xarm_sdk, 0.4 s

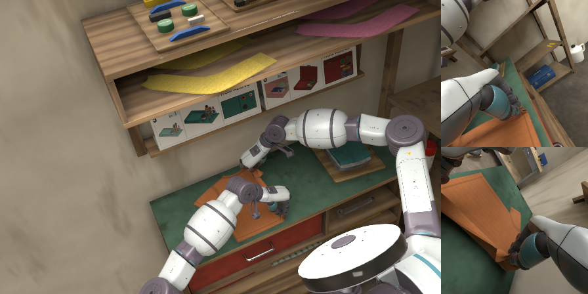R 904 -120 935, 42 -13 -90, 6 99 -11, 0, tips 21 46 154, 31 63 155, 6 61 153. L 676 -116 890, 8 -16 -98, 5 99 -16, 0, tips 21 -48 154, 30 -64 155, 6 -60 154. Base. Camera -249 398 2185, 71 -24 -66, -43 -89 -14
right.set_servo_cartesian([904.4, -119.8, 935.1, -172.9, 25.1, 179.7])
right.set_gripper_position(0)
right.move_thumb(21.3, 45.7, 153.9)
right.move_index(30.8, 62.7, 155.0)
right.move_middle(6.4, 61.1, 153.3)
left.set_servo_cartesian([676.4, -116.0, 889.7, -170.9, 5.0, 177.7])
left.set_gripper_position(0)
left.move_thumb(20.8, -48.3, 154.1)
left.move_index(30.3, -64.3, 155.4)
left.move_middle(5.8, -59.9, 153.6)
base.move(0.0, 0.0, 0.0)

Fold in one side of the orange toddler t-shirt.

right.set_servo_cartesian([905.8, -95.2, 928.0, -166.6, 25.3, 186.5])
right.move_thumb(26.2, 83.2, 137.1)
right.move_index(27.8, 37.6, 143.1)
right.move_middle(6.9, 51.9, 148.2)
left.set_servo_cartesian([676.9, -107.9, 887.8, -167.2, 5.2, 178.1])
left.move_thumb(25.8, -86.8, 136.4)
left.move_index(28.0, -37.7, 143.1)
left.move_middle(6.9, -50.7, 148.7)
base.move(0.1, 0.1, 0.0)
